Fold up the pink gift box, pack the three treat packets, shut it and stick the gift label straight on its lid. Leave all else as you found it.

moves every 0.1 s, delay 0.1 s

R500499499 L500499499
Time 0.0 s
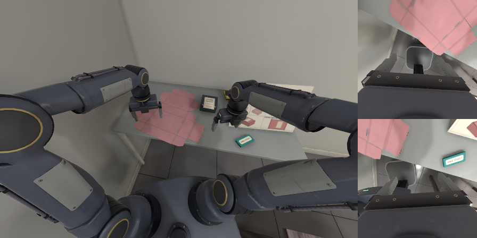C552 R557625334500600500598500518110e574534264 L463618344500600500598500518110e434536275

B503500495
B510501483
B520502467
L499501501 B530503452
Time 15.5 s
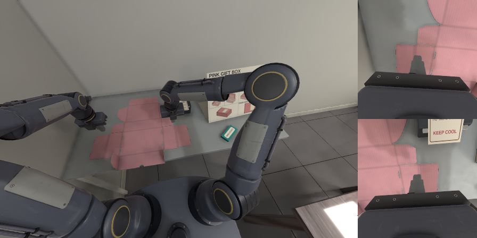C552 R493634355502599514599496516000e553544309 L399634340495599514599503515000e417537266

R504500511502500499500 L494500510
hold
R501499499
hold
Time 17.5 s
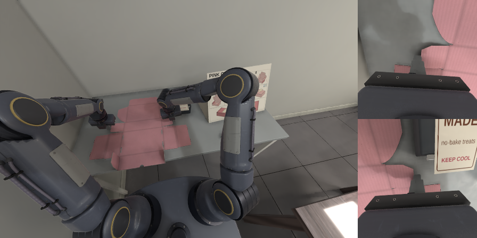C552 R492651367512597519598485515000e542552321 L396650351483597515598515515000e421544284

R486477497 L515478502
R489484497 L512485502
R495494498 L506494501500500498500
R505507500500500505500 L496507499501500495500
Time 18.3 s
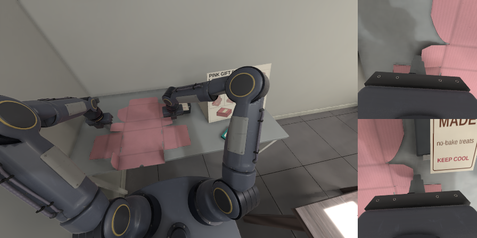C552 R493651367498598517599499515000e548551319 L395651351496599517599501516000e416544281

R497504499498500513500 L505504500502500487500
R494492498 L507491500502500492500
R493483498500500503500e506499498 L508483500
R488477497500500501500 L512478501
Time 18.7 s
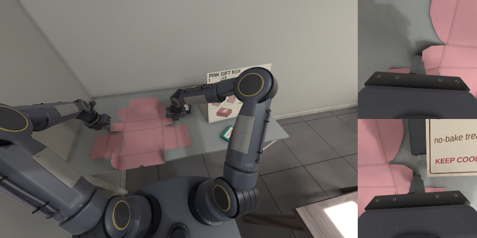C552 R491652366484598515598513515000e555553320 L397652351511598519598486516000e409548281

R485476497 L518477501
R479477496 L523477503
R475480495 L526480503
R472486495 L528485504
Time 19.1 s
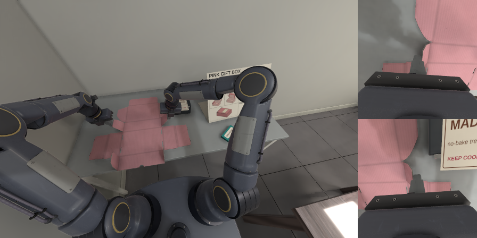C552 R484642365484598515598514515000e554551319 L405642353511598519598486515000e413543277

R471492494 L530492504
R471500494 L530500504
R472507495 L528507504
R476515496 L525515503
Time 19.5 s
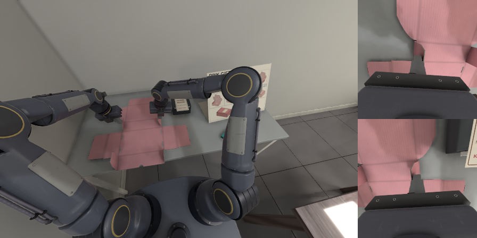C552 R471640363484598515598514515000e545552320 L417640355510598519598487515000e417541277

R481522496 L521521502
R488525497 L514525501
R493524498 L508524500
R499517499 L503517500
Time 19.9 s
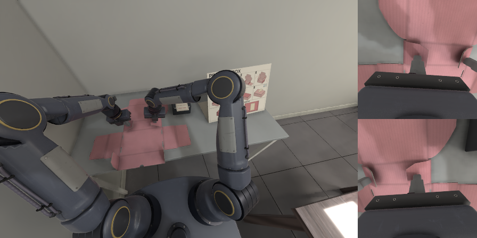C552 R463650362484598515598514515000e536556323 L425650356511598519598486516000e420543282

R501509499 L500509499
R501504499 L500503499
hold
hold
R503486499e507498499 L498486499
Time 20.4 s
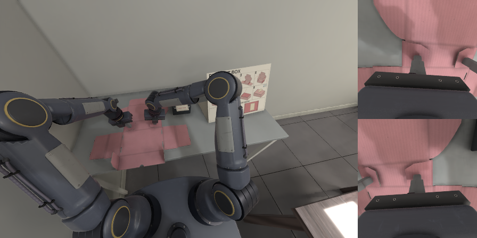C552 R463653362484597516598514515000e535557325 L425653356511598519598486515000e419545285

R508470500 L494469498
R518461502 L484460496
R526463500500500500540 L476463495500500500540
R522467489 L482469498498500500500
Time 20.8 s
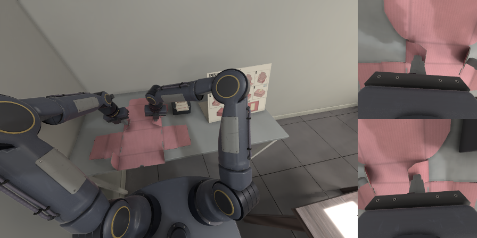C552 R467643362484597515598514515000e541554322 L422642355511598519598486515000e419542279

R513471474501500499500 L492475502495500501500
R509483461503500498500 L498486504491501503500
R509494455504500497500 L498496504487501503500
R509500453504500497500 L498501504486501503500
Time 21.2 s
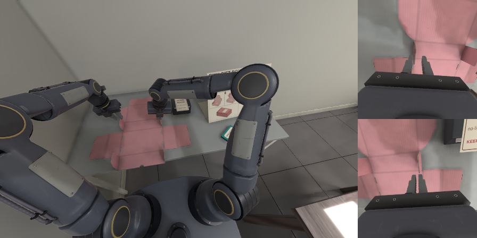C552 R473631353485597517598512515013e548545312 L416632356509599512598489516030e419541278

R509501452503500497500 L497502505486501503500
R509501451503500497500e505489479 L497502504486501504500
R509501452504501497500 L498502504487501504500
R509500454504501497500 L499501502492500502500
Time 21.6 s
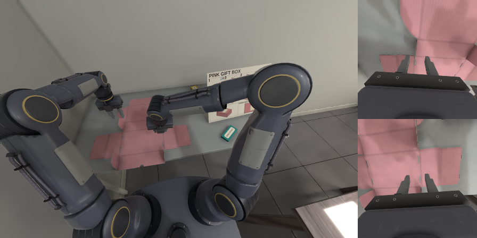C552 R477632332489597523598507516040e550538300 L415633358504599490599497516040e422547291

R509500454503500497500
R509500454503500497500 L500499499500500500500
R508501457503500497500
R505500474 L501500499
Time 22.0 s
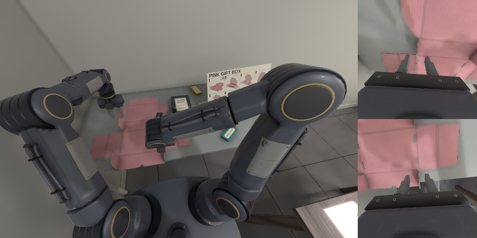C552 R481632312494596529599502515040e551534291 L414633359503598483599500516040e423550295

R502500488
R501500497500500500500
hold
hold
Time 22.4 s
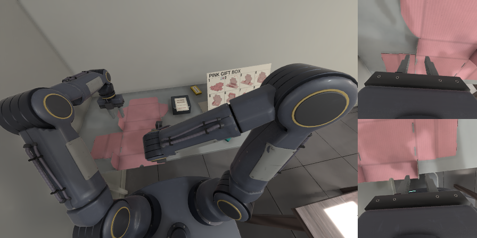C552 R482632305495595531599500515040e550533289 L414634359503598483599500516040e423550295

hold
hold
R500506500501500500484 L501509496494500499484
R500512501503500500500 L501519493488500498500
R500514502503500501500 L501524492486500498500
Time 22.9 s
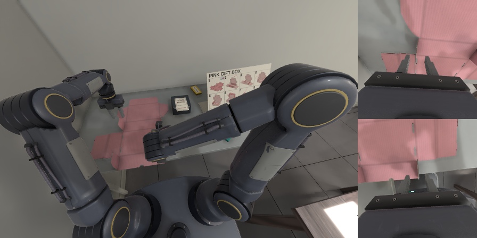C552 R482633305495595531599500515040e549533289 L414635359503598480599500516040e423552297

R500513501503500501500 L501521492487500498500
R500513501503500500500 L502521491487500498500
R499513501503500500500 L501520492488500498500
R500508500 L501512495492500499500
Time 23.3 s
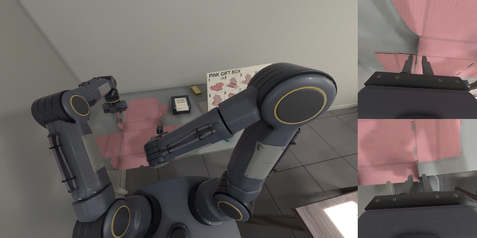C552 R482639306495593536599500515024e544534291 L415645355506591460599500516024e423562307

R501502499 L501503497
hold
R501499499500500501476 L501499499500500500476
R500499500
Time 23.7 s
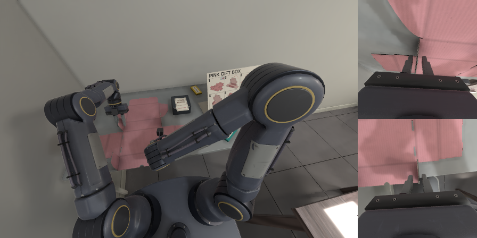C552 R482642306495593537599499515024e542534291 L415648354507588453599500516024e423565310

hold
hold
hold
hold
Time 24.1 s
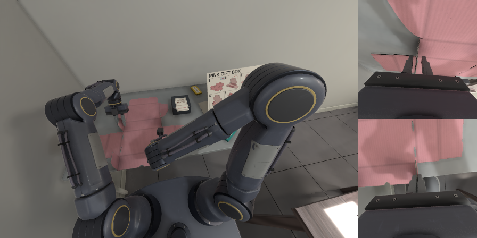C552 R482642307494593537599500515002e543534291 L415648354507588453599500516015e423566310

hold
hold
R501499500499500500500 L500499499501500500500
R500497503492500499500 L500498498506500501500
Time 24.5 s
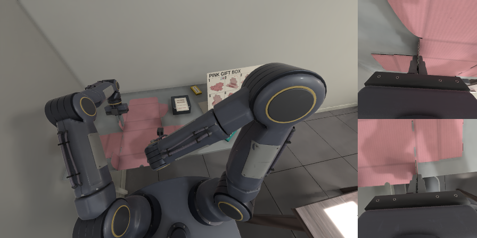C552 R482641307494593537599500515002e543534291 L415648354507588453599500515002e423566310

R499494507485500497500 L501497497512500502500
R499493509481500497500 L501497496514500502500
R499494510481500497500e509511525 L501497496513500502500
R499495510481500497500 L501497495513500502500
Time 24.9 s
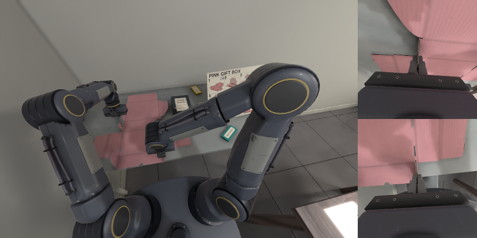C552 R481639310498599515599500516002e546536297 L415647353505595469599500516002e422558303

R499496511481500497500 L502497495514500502500
R498497511481501498500 L502497495514500502500
R498498511481501498500 L502497495514501502500
R498499512482501498500 L502497495514501502500
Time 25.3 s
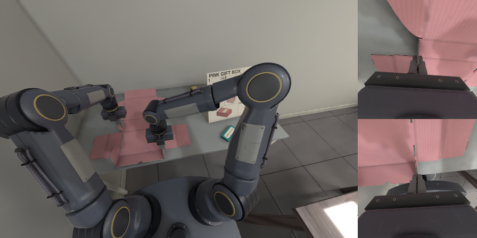C552 R481637315503599485599500516002e547543308 L415647351501599489599501516002e421549292

R498500512482501497500 L502497495514501502500
R498502512482501497500 L502498495513501502500
R498503512482501497500 L502498494513501502500
R498504512482501497500 L502498494514501502500
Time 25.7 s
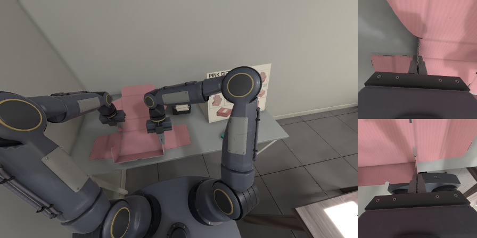C552 R480637320507590457599500516002e544552320 L416646349498600509599501516002e421542282

R498506512484501498500 L502498494514501502500
R498510513498501500500e496514512 L502499494513501502500
R497515515514501502500e501496497 L502499495513501502500
R497519516522501503500e503487489 L502499494514501502500
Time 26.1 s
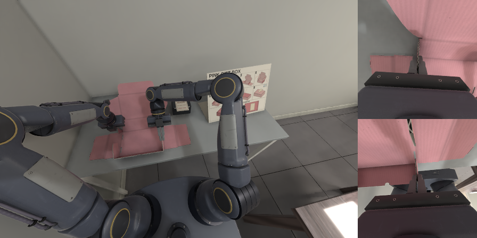C552 R479639326509582444599500516003e540562329 L416646347494595529599501516002e421538272

R498520515523501503500e503486487 L502500494514501502500
R498520512523501503500 L502500495513501502500
R499518509523501503500 L502500495513501502500
R499514505520501503500 L502501495513501502500
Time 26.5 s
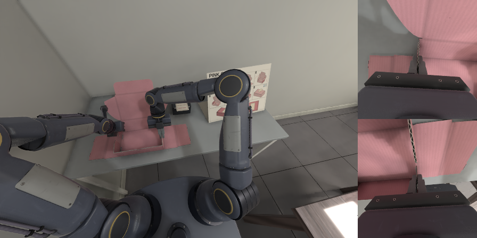C552 R478644332505596471599500516003e541556324 L416646345492587549599500516002e423535266

R500510501516500503500 L502501495512500502500
R500508499510500502500 L502500497507500501500
R501505499505500501500
hold
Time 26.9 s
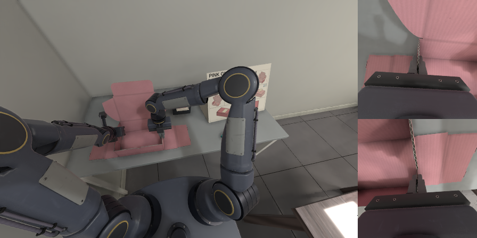C552 R477646334502599487599500515003e542551319 L416646344491579560599500516002e432534267

hold
L501503496501500501505
L501507492
L502510489
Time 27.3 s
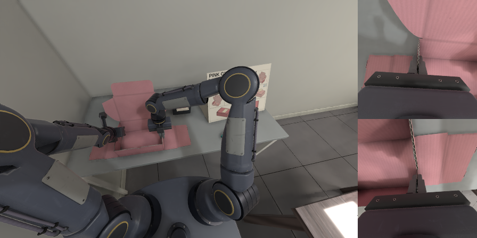C552 R478646334502599488599500515002e542551319 L417646344490578562599500516002e433533268

R500504498 L502514487
L503517486
L502515489
L502513493
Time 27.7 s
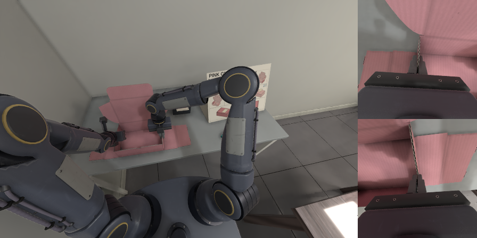C552 R478646334502599488599500516002e542551319 L417650340490578562599500516003e437534271

L501510495
L501507497
hold
hold
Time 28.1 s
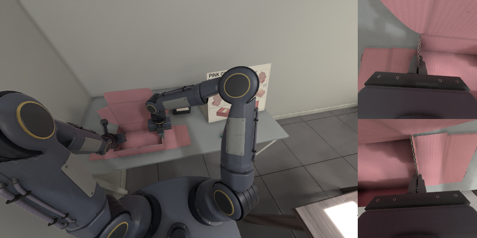C552 R478646334502599488599500516002e542551319 L417652339490578562599500516003e438535273

hold
R500500499500500500500
hold
hold
R500499499
R500499499500500500518 L500504499499500500490
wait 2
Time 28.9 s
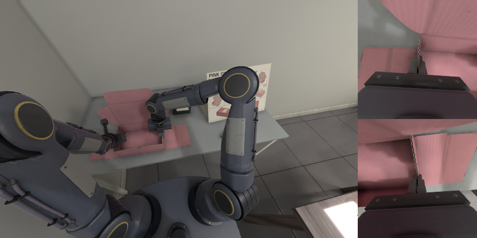C552 R478646334502599488599500516003e542551319 L417652339490579561599500516003e437535273

hold
hold
hold
hold
hold
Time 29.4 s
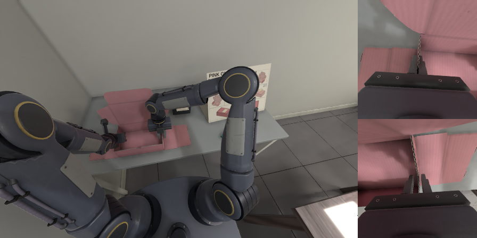C552 R478646334502599488599500516020e542551319 L417652339490579561599500516002e437535273

R500500499501500500500
R500498499
R501489498503500501500
R502471498507500503500
R508461499509501505480
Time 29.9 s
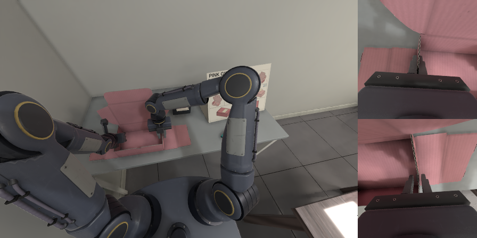C552 R478645333501599490599500516020e543549318 L417652339490579561599500516002e437535273

R521469503507501506500
R534481509505501506500
R543491512505500506500
R546497512504500507500
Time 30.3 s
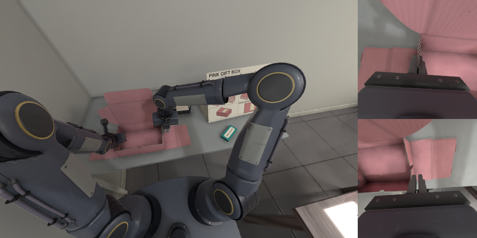C552 R486631335493600501599507515000e556541305 L417652339490579561599500516002e437535274

R546498513504501507500
R547498513504501506500
R545498512503500506500
R537498510503500505500
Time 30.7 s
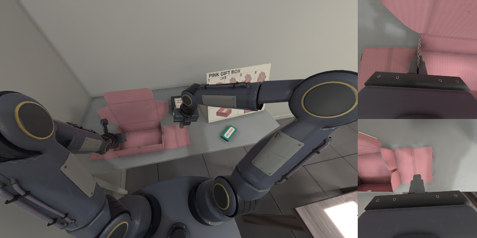C552 R506630341483598508598516515000e570538291 L417652339490579561599500516002e437535274

R521498506
R507499502
R501500500500500500500
hold
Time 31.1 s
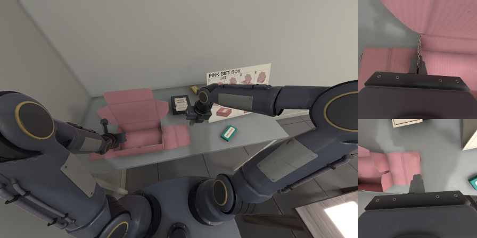C552 R517630344478597511597520516000e574537284 L417652339490579561599500516002e437535273

hold
L500504499500501500500
hold
hold
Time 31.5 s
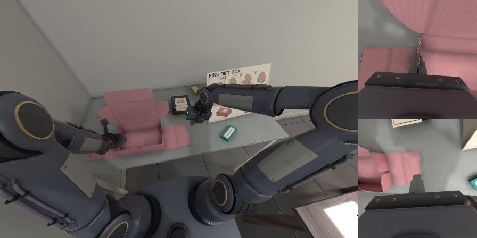C552 R517630344478597511597521515000e574537284 L417652339490579561599500516002e437535273

hold
L500504499500500494500
R500502500500500501500 L500504499501500488500
R504517501499500504500 L499504499502500486500
R507534502499499508500 L499504499502500487500
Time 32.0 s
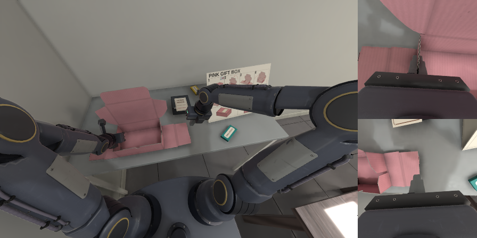C552 R517630344477597511597521515000e574537284 L417652339497578562598492516002e428535270

R501545500499499509500 L500504499501500492500
R490544498499500509500e508517536
R478527496498500512500e511518530
R471507494497500516500 L501504499500500500500
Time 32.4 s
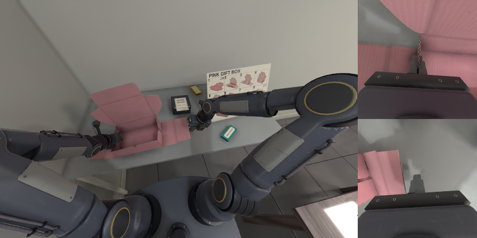C552 R517648344465593508593533516000e577542295 L417652339506577564597480515002e419537267

R472495494497500518500 L501504499499500505500
R476491494497500519520 L502505499498500510500
R480490495497500518500 L502505499497500513500
R482489496497500517540 L502505499497500513500
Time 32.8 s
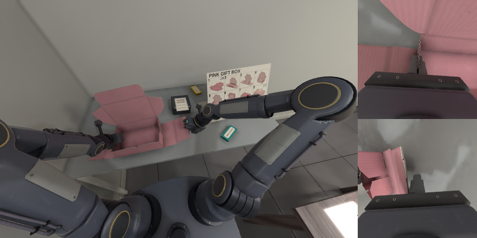C552 R505648342442582504581557514000e584549302 L417652339500578563598488515002e424536268

R483489497498500516540 L501504499498500508500
R483488497498500514534
R479486495499500509500 L500504499500501501500
R474485494
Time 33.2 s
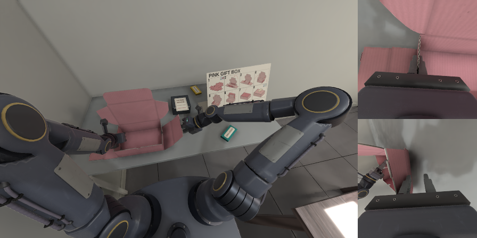C552 R497644341425566501566575511040e594559305 L417652339490579561599499516002e434535272

R470485494
R469487494
R469490494
R470492494500500499505
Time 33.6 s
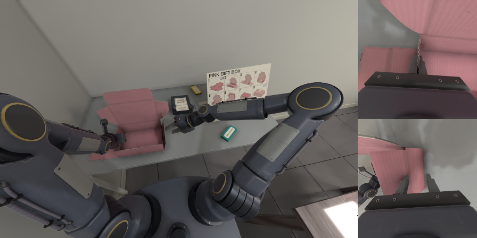C552 R485638339423564501564576511045e588556308 L417652339491579561599499516002e435535272

R475495495502501493500
R480498497505502486508
R486501500507503483500
R492502502507504483500
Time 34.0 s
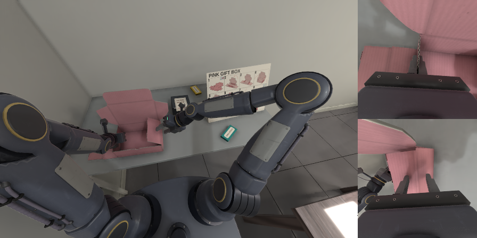C552 R475636337430572504572569512049e573547308 L417652339489579560599501517003e435535272

R497504505508504483500
R498506507509504483500
R498507507510504483500e459488483
R499508507511503483500e459491483
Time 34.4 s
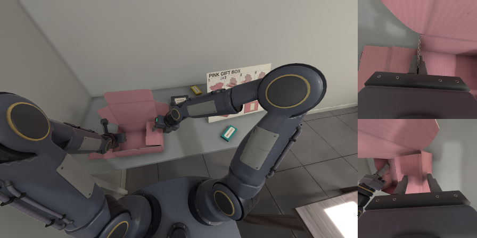C552 R473637339451585516587547515052e554537299 L417652339490579561599500516002e436535273

R500509506511503484497
R499509506511503485500
R499512507511502485500
R500516508512502486500
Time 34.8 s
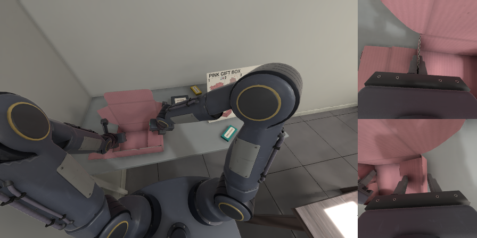C552 R472641342473591532596523517052e536535291 L417652339490579561599500516002e436535273

R501520508512502487493
R502521506511501489500
R502514503507500494500
R502505500502500498500
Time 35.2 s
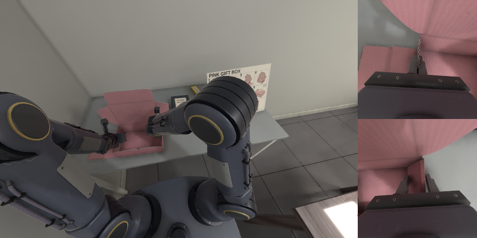C552 R472648345490587548599502517044e515538282 L417652339490579561599500516002e436535273

R502501500
hold
hold
R505500500500500500486
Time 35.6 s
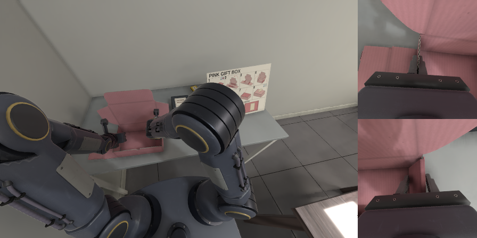C552 R472650345492587549599500517044e512539281 L417652339490579561599500516002e436535273

R508500501500500500478
R509499501
R508499501500500500481
R509499501
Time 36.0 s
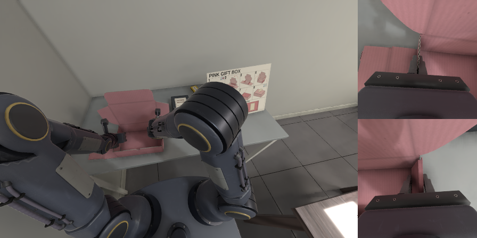C552 R474650346491587549599501517027e513538281 L418652339491579561599500515002e436535273

R509498501500500498490
R508497501
R506497500501500498493
R504497500
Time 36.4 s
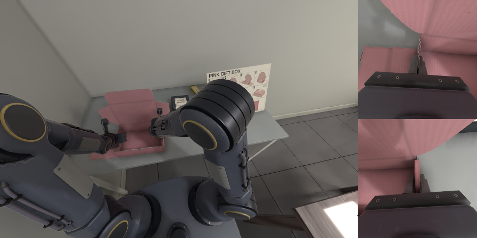C552 R476649346490587549599501517015e515537282 L418652339491579561599499515002e435535272

hold
R502498499500500500497
R502498499500500500497
R502500499500500500497
